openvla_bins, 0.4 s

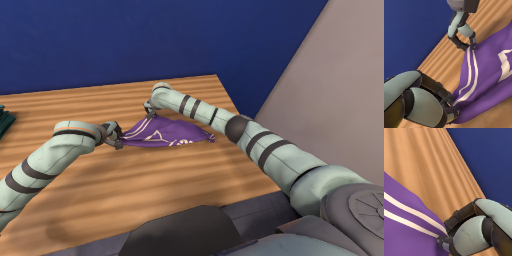R -191 -58 653, -4 59 81, -74 -56 37, 0, tips 13 36 102, 18 48 105, 3 49 104. L -278 40 512, -4 55 83, 14 83 -54, 0, tips 15 -37 103, 17 -49 105, 3 -49 105. Base. Head -15 45. Camera 1339, 4 -60 -80

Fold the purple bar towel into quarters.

145 105 104 133 131 141 0 128 128 128 128 128 128 128 128 128 132 99 112 134 132 136 0 128 128 128 128 128 128 128 128 128 128 128 128 128 128
